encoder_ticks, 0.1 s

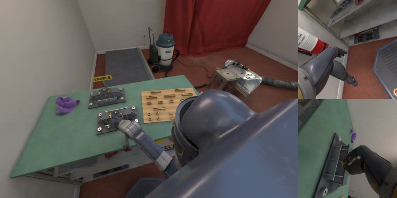R joints 34 -12 -39 108 -8 -43 -52, 475 -169 976, 47 -44 -76, 74 67 6, 0, tips 15 39 124, 23 53 125, 7 53 125, -10 42 56, -22 42 51. L joints -26 -31 8 37 17 30 4, 92 271 616, 0 0 -100, -100 0 0, 96, tips 15 12 123, 21 -106 124, 4 -106 125, -13 -107 122, -28 -104 102. Torso joints 745. Base. Head -45 48. Camera 87 -55 1605, 48 -47 -74, -70 -71 0
2434,1906,1607,3275,1962,1561,1459,0,15,39,124,23,53,125,7,53,125,-10,42,56,-22,42,51,1750,1693,2135,2464,2238,2395,2091,96,15,12,123,21,-106,124,4,-106,125,-13,-107,122,-28,-104,102,745,0,0,2048,1539,2593

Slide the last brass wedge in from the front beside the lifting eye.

2428,1916,1604,3260,1972,1569,1454,0,17,57,116,22,45,122,6,45,121,-10,42,57,-21,41,51,1750,1693,2135,2464,2238,2395,2091,96,15,12,123,21,-106,124,4,-106,125,-13,-107,122,-28,-104,102,745,0,0,2048,1539,2593
